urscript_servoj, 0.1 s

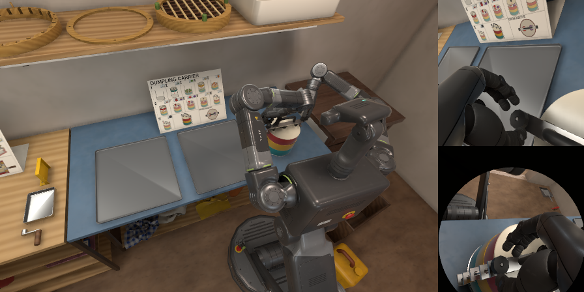R joints 93 42 -74 81 126 -110 -92, 435 -211 214, 0 1 -100, -79 62 1, 31, tips 15 24 124, 24 70 125, 6 70 125, -10 40 66, -21 39 60. L joints 123 1 -107 96 94 -100 137, 435 -13 207, 0 0 -100, -65 -76 0, 31, tips 15 -25 124, 24 -70 125, 6 -71 125, -10 -40 65, -21 -39 59. Torso joints 269. Base. Camera -223 500 985, 58 -22 -78, -30 -95 5
servoj([1.6273, 0.7399, -1.2989, 1.4159, 2.2054, -1.9159, -1.5976]) # right
rq_move(173) # right
set_thumb([0.015, 0.024, 0.124]) # right
set_index([0.024, 0.070, 0.125]) # right
set_middle([0.006, 0.070, 0.125]) # right
set_ring([-0.010, 0.040, 0.066]) # right
set_little([-0.021, 0.039, 0.060]) # right
servoj([2.1521, 0.0104, -1.8755, 1.6697, 1.6429, -1.7404, 2.3967]) # left
rq_move(173) # left
set_thumb([0.015, -0.025, 0.124]) # left
set_index([0.024, -0.070, 0.125]) # left
set_middle([0.006, -0.071, 0.125]) # left
set_ring([-0.010, -0.040, 0.065]) # left
set_little([-0.021, -0.039, 0.059]) # left
set_torso([0.269])
set_base([0.000, 0.000, 0.0000])

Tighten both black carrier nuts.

servoj([1.6746, 0.7156, -1.4257, 1.3971, 2.2239, -1.9278, -1.7537]) # right
rq_move(170) # right
set_thumb([0.015, 0.023, 0.124]) # right
set_index([0.024, 0.071, 0.125]) # right
set_ring([-0.010, 0.040, 0.065]) # right
set_little([-0.021, 0.039, 0.059]) # right
servoj([2.1377, 0.0070, -1.8864, 1.6773, 1.6317, -1.7300, 2.4102]) # left
rq_move(171) # left
set_thumb([0.015, -0.024, 0.124]) # left
set_ring([-0.010, -0.040, 0.067]) # left
set_little([-0.021, -0.038, 0.059]) # left
